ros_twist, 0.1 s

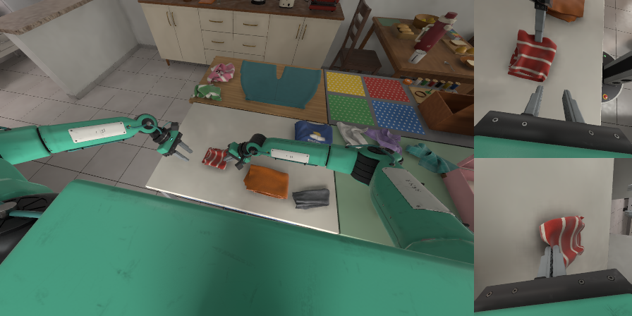R 511 150 831, 1 65 -76, 0 76 65, 2. L 456 314 900, -1 -57 -82, -100 1 1, 36. Base. Head 12 58. Camera 123 16 1501, 51 11 -85, 21 -98 0

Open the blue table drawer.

right_twist: {linear: {x: 0.057, y: -0.009, z: -0.003}, angular: {x: 0.00, y: 0.00, z: 0.00}}
right_gripper: {position: 0.000}
left_twist: {linear: {x: 0.000, y: 0.005, z: -0.002}, angular: {x: 0.00, y: 0.00, z: 0.00}}
left_gripper: {position: 0.036}
cmd_vel: {linear: {x: -0.055, y: -0.002}, angular: {z: 0.00}}
head: {pan: 0.00, tilt: 0.00}
